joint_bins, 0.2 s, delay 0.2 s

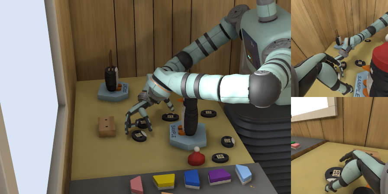R joints 65 18 -52 82 49 -47 89, 573 147 27, -12 73 -67, 99 15 0, 50, tips 12 -3 105, 13 82 105, 6 37 62. L joints 84 84 -71 104 151 -61 -1, 490 198 151, -39 -32 -87, -64 77 0, 44, tips 13 0 104, 13 -77 105, 5 -36 62. Torso joints 151. Base. Camera 625 1424 805, -6 -89 -45, -100 8 -2

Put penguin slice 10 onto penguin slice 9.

127 128 124 121 131 139 117 126 128 134 128 128 120 128 128 128 128 128 128 128 128 128 128 128 140 128 128 128 128 128 128 128 128 128 128 128 128 128
